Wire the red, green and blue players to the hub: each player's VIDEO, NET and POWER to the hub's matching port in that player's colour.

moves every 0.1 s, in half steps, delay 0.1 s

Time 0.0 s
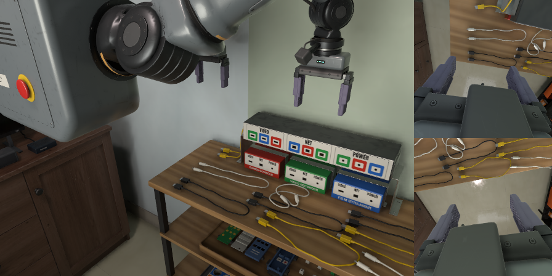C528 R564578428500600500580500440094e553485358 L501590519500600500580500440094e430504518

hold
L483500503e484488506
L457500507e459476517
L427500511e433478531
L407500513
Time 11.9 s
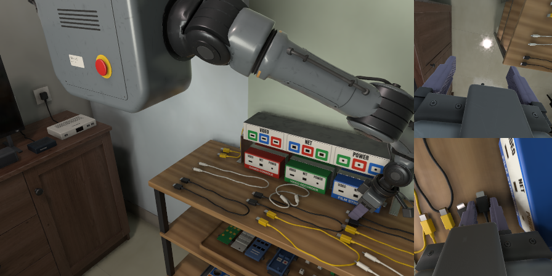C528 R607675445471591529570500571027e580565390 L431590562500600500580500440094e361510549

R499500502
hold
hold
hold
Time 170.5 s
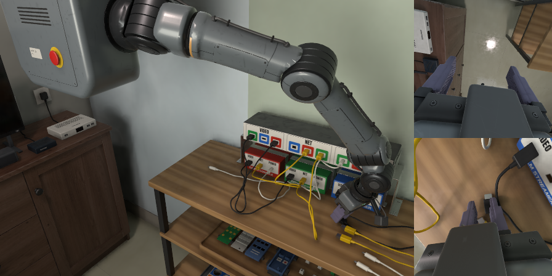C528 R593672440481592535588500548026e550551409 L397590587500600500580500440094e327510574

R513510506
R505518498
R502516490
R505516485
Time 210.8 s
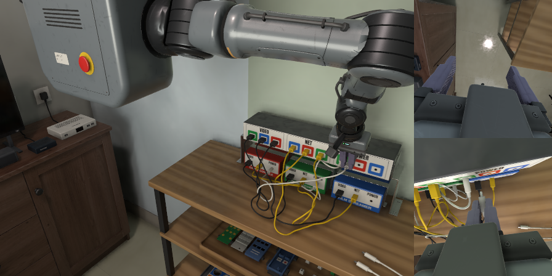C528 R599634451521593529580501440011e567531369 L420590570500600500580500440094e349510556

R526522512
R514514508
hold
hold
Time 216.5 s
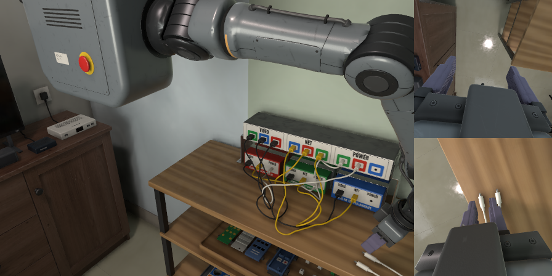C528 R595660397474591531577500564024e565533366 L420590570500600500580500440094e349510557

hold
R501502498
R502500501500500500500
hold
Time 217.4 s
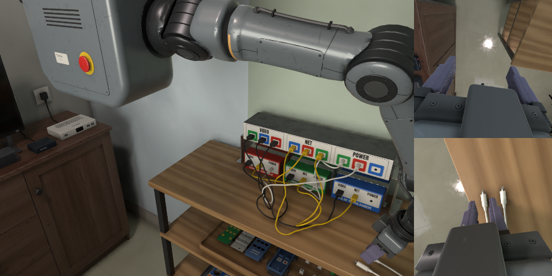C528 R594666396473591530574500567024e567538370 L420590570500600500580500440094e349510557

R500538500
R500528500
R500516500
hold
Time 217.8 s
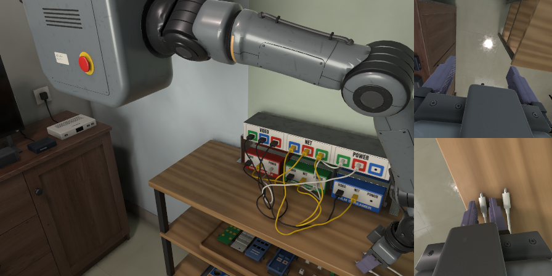C528 R593675396473591530575500566024e568544374 L420590570500600500580500440094e349510557

hold
hold
R500500500500500500476
hold
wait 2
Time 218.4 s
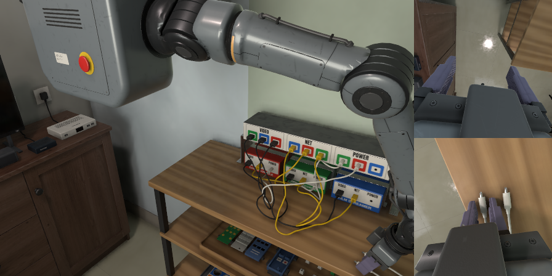C528 R594675396473592530575500566024e568545375 L420590570500600500580500440094e349510557

hold
hold
R500494500
R500472500
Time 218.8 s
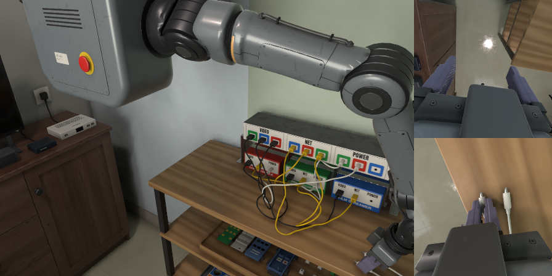C528 R593675396473592530575500566011e568545375 L420590570500600500580500440094e349510557

R502448501500502500500
R504426506500506500500
R506414516502512501500
R510408526502522501500
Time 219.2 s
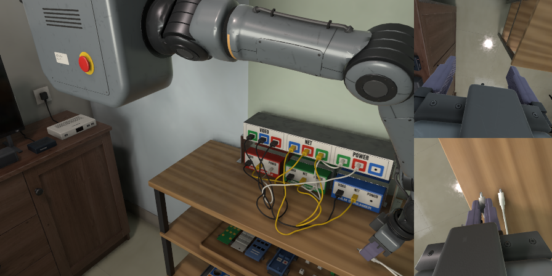C528 R594662397475592531577500563011e566536369 L420590570500600500580500440094e349510557

R515408535499530502500
R517408541499534502500e465466456
R518408543502536501500e461472456
R516410542502536501500e463478461
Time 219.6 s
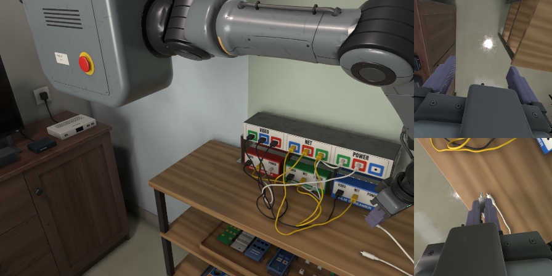C528 R597642405483592536590500544011e559526358 L420590570500600500580500440094e349510557

R517414541500536500500
R518428543500536500500
R518446543501536503500
R518468543502536501500
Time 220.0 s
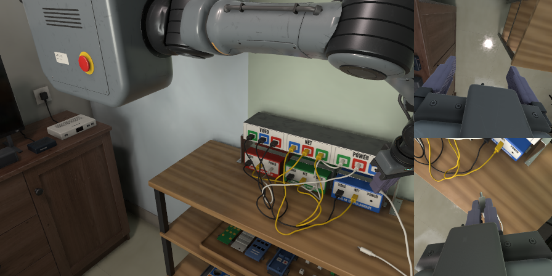C528 R601625414493592539598500517011e552522351 L420590570500600500580500440094e349510557

R519490541500534500500
R519516540500536500500
R519538541500536500500
R517560541500536500500
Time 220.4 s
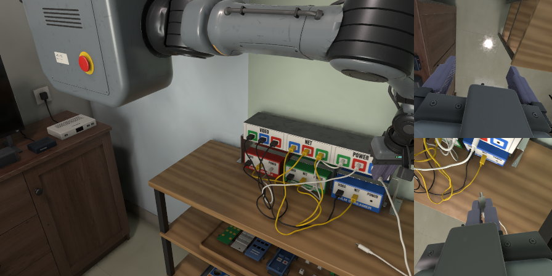C528 R605625423504592540599500490011e553523352 L420590570500600500580500440094e349510557

R518576539500536500500
R518586539501536498500
R516592538501536498500
R516592538500536500500
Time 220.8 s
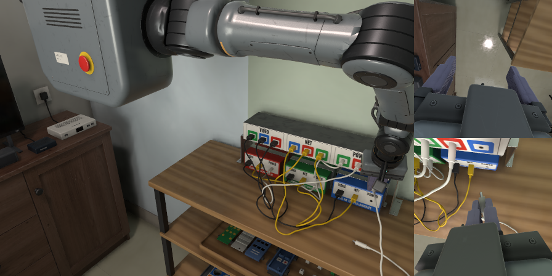C528 R609642432514591538593500464011e561528360 L420590570500600500580500440094e349510557

R518590537498536499500
R520582538498528499500
R519572535500520500500
R519554531500512500500
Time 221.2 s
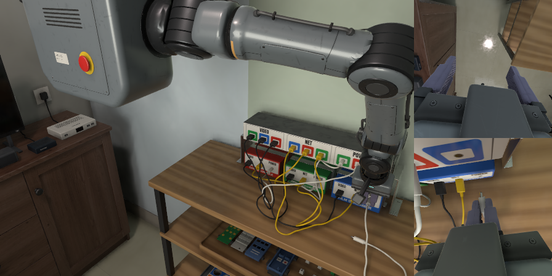C528 R613661440522592533582501443011e570537375 L420590570500600500580500440094e349510557

R516536523
R511516514e508510526
hold
hold
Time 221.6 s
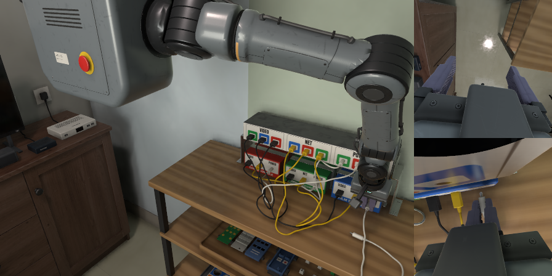C528 R616667445524592532580500440011e573543384 L420590570500600500580500440094e349510557

R499500497
hold
R500500500
hold
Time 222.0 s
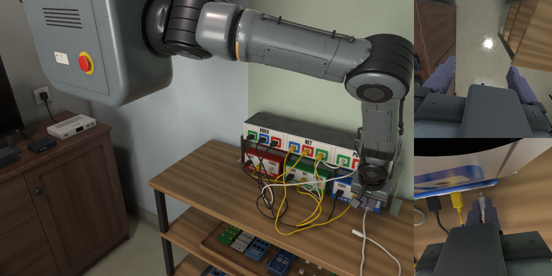C528 R616667444524592532580500440011e573543385 L420590570500600500580500440094e349510557

hold
hold
hold
hold
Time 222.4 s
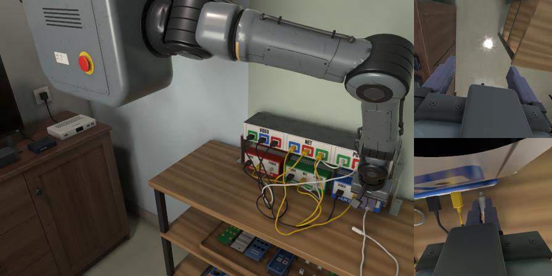C528 R616667444524592532580500440011e573543385 L420590570500600500580500440094e349510557

hold
hold
hold
hold
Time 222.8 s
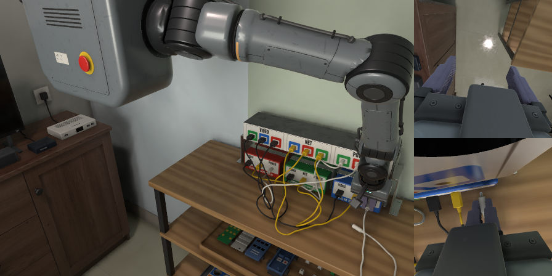C528 R616667444524592532580500440011e573543385 L420590570500600500580500440094e349510557

hold
hold
hold
hold
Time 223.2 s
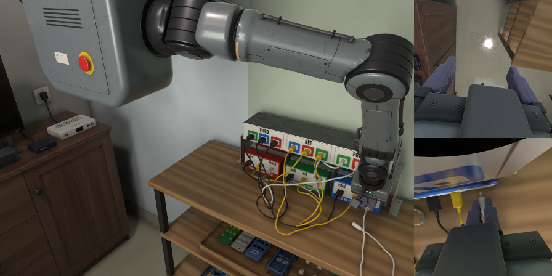C528 R616667444524592532580500440011e573543385 L420590570500600500580500440094e349510557

hold
hold
hold
hold
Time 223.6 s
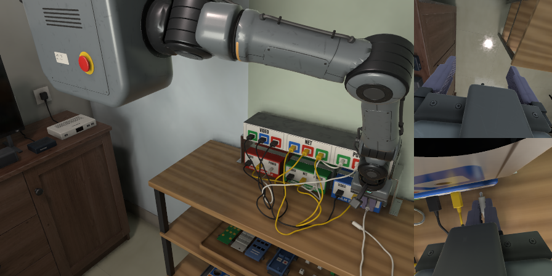C528 R616667444524592532580500440011e573543385 L420590570500600500580500440094e349510557

hold
R504500506
R510500511501500498500
R511500514
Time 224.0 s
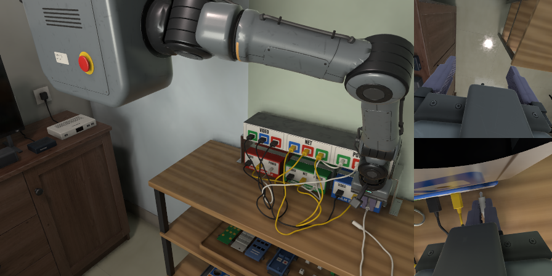C528 R617667445524592532580500440011e573543385 L420590570500600500580500440094e349510557

R509498513501500498500
R510496516503500497500
R513494519
R517492525506502496500
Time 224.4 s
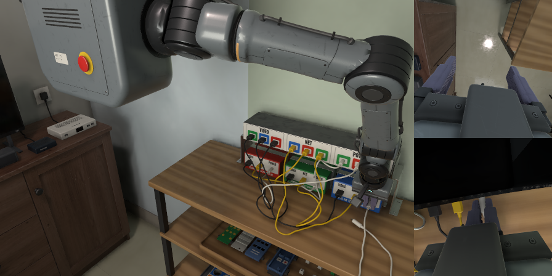C528 R618667446524591533580500440011e573544386 L419590569500600500580500440094e349510557

R522490530
R524488530507500494500
R526488534508500493500
R526488534
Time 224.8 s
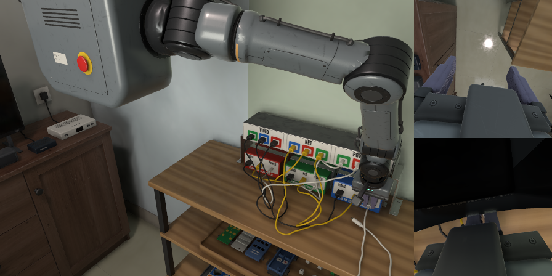C528 R618667447524591533580500440011e573544387 L419591569500600500580500440094e349510557

hold
R517490521506500496500
R509494513503500497500
R505498504501500498500
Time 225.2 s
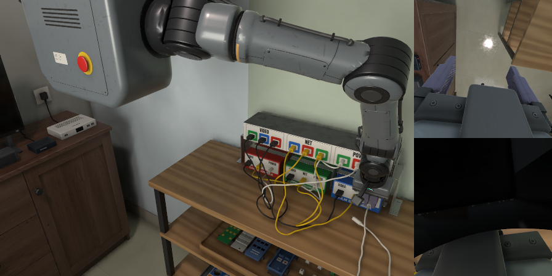C528 R619667448524591533580500440011e574544388 L419590569500600500580500440094e349510557

R500500500500500500500
R500500500
hold
R500502500
hold
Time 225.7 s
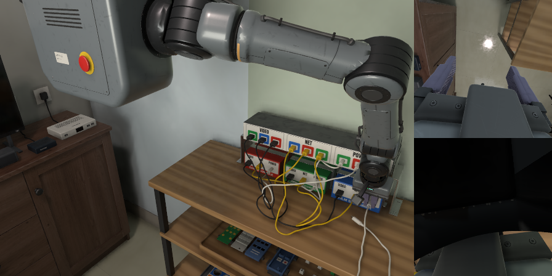C528 R619667448524591533580500440011e573544387 L419590570500600500580500440094e349510557

R498502499499500502510
hold
hold
hold
hold
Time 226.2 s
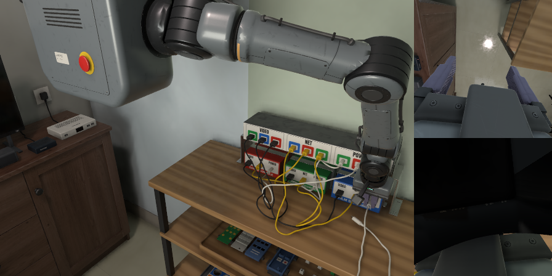C528 R619667448524592532580500440011e573544387 L420590570500600500580500440094e349510557

R502498501
R501494498
R493478486501500498500
R486462474501496498515
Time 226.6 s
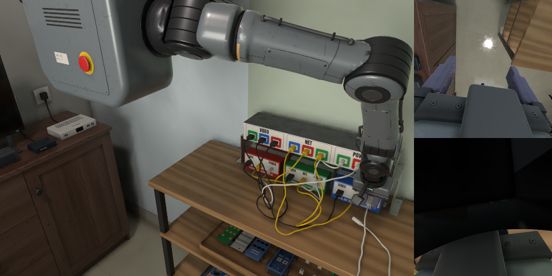C528 R618667448524592532580500440021e573544387 L420590570500600500580500440094e349510557

R484464473497484501500
R486478483497470503500
R490492493497464503500
R491500496495464502500
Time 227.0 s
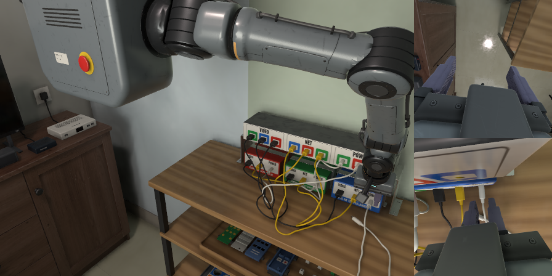C528 R615660443520592534587500450021e571539379 L420590570500600500580500440094e349510557

R492502499495464502500
R493502497495464502500
R493502497495462502500
R491502496495462502500e509496519
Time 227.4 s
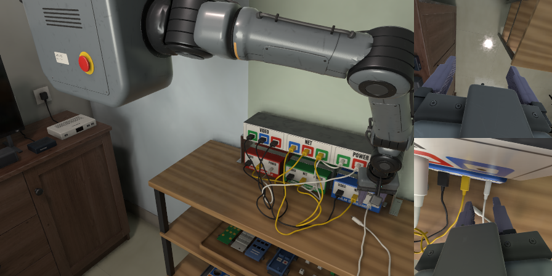C528 R614660442509594534597500476036e572539381 L420590570500600500580500440094e349510557

R491502496494464499500
R495500496494464499500
R492502494493464501500
R494502495496464500500
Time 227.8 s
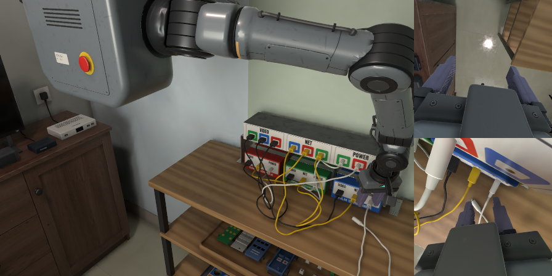C528 R612661441499595531600500504036e574539384 L420590570500600500580500440094e349510557

R494502495496464498500
R492502494495464498500
R494502495495464498500
R495502496494464499500
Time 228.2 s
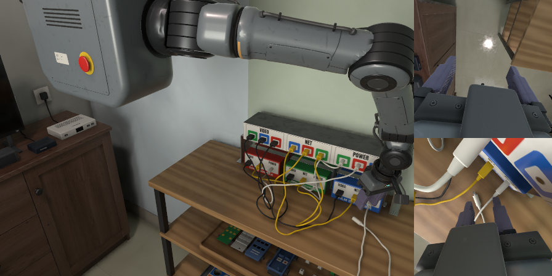C528 R610661439492596526595499531036e575539388 L420590570500600500580500440094e349510557

R494502495495464498500
R494500495495464498500
R494502495495464498500
R496502494495464496500
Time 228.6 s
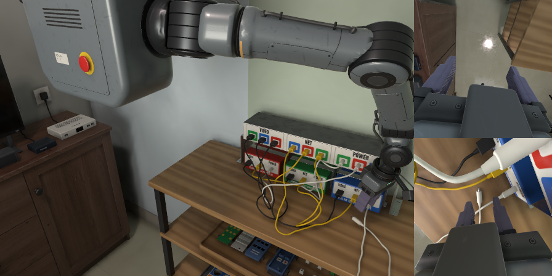C528 R609662438487597519582500557036e576539392 L420590570500600500580500440094e349510557

R496502494495464496500
R494502493495464496500e502504510
R497500497497470497500e499508502
R497500497498480499500
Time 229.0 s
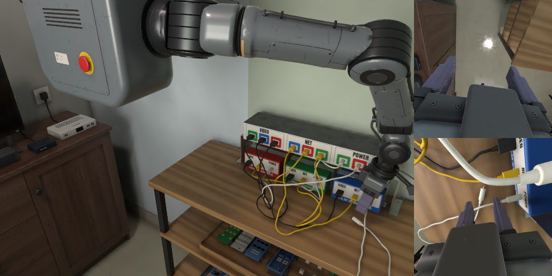C528 R608662437486598512564500577036e577539395 L420590570500600500580500440094e349510557

R499500497498490499500
hold
hold
hold
